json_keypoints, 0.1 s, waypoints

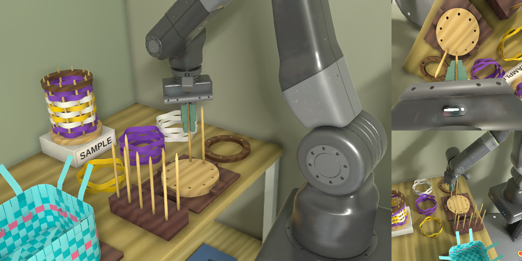R 431 -140 123, 0 0 -100, 82 57 0, 5. Camera -23 680 613, 41 -78 -47, -89 -45 -4
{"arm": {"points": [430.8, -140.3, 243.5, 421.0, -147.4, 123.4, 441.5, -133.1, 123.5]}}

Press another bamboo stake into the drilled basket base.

{"arm": {"points": [431.3, -140.1, 233.2, 423.5, -145.7, 113.2, 439.9, -134.3, 113.3]}}
